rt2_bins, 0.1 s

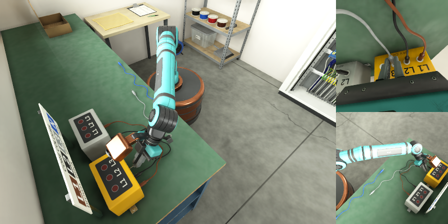R 476 931 54, 56 20 -80, -34 94 0, 11. Camera 432 1234 695, -18 -62 -77, -96 29 -1

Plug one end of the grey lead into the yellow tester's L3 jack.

0 130 129 128 128 128 128 254
